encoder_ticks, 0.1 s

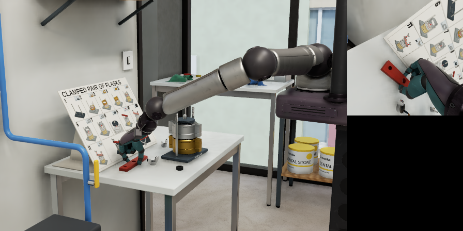R joints -79 88 -61 66 42 32 23, 549 417 15, 6 -30 -95, 98 21 0, 14, tips 15 26 123, 16 67 124, 7 43 69, -10 40 61, -20 39 55. Torso joints 702. Camera -390 1562 482, 55 -81 -20, -83 -56 0
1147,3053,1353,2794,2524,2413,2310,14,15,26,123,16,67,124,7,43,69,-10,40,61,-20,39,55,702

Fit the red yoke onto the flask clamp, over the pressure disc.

1142,3030,1350,2808,2518,2419,2300,0,17,45,118,18,50,119,7,43,66,-10,40,58,-21,39,53,702
